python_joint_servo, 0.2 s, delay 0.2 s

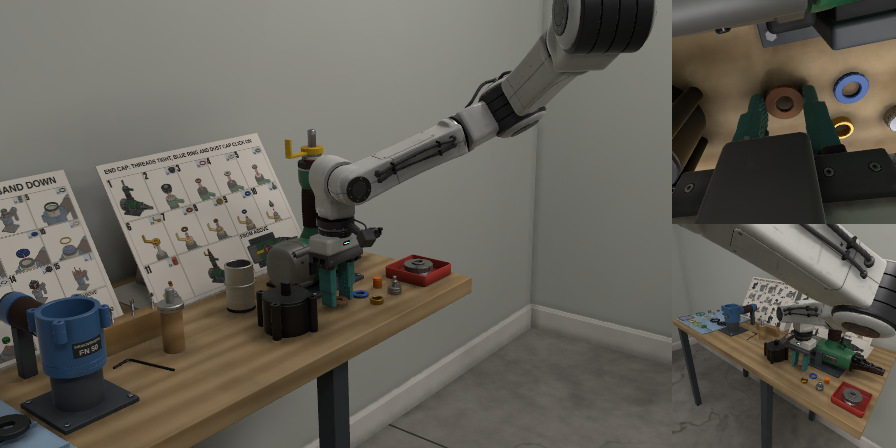R joints 34 65 -116 103 59 -73 67, 774 133 20, 0 0 -100, 23 -97 0, 37. Torso joints 488. Camera -342 912 555, 79 -55 -28, -58 -81 -3
arm.servo_j([0.586, 1.138, -2.017, 1.795, 1.028, -1.276, 1.161])
arm.gripper.move(0.037)
torso.move(0.488)

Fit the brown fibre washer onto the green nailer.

arm.servo_j([0.610, 1.262, -1.920, 1.935, 1.152, -1.372, 1.192])
arm.gripper.move(0.000)
